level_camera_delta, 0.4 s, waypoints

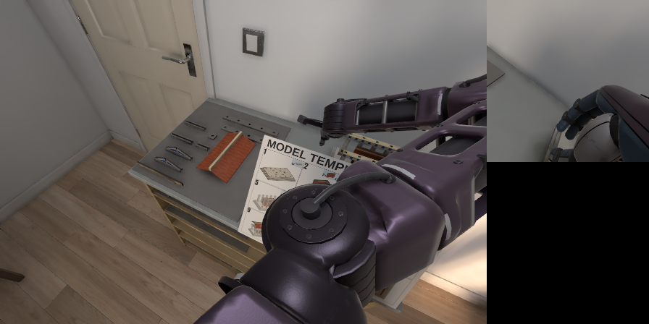R 249 464 475, 1 99 10, 52 -9 85, 17, tips 13 24 104, 20 54 105, 5 54 105, -8 34 55, -18 33 50. Base. Head -56 50. Camera 615, 0 77 64, 100 0 0

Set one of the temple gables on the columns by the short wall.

R357512543485503512499t500500500i500500501m500500500r500500500l500500500 B500500500 E501500
